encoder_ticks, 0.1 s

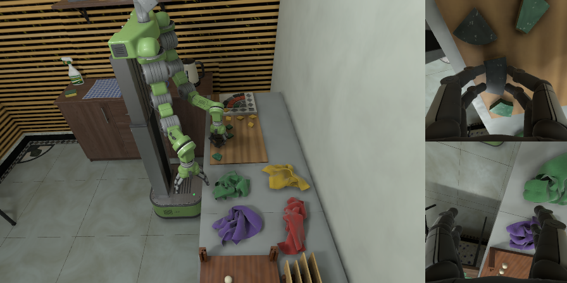R joints 68 -3 55 64 112 157 27, 244 -607 179, 0 0 -100, 96 28 0, 126, tips 18 -74 147, 18 74 147, -18 74 147, -18 -74 147. L joints -51 14 20 66 138 123 -8, 374 -173 47, 0 -1 -100, 96 -29 0, 32, tips 18 24 147, 18 -24 147, -18 -25 146, -18 24 147. Torso joints 803. Base. Camera 403 -1346 1129, -4 74 -68, 100 0 -6
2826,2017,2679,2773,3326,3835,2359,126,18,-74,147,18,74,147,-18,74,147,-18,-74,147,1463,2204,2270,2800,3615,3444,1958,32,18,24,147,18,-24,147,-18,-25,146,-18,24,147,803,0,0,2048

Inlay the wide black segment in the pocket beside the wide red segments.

2826,2016,2680,2773,3326,3835,2359,126,18,-74,147,18,74,147,-18,74,147,-18,-74,147,1478,2168,2318,2836,3566,3524,1939,17,18,14,144,18,-10,142,-18,-11,143,-18,9,142,803,0,0,2048
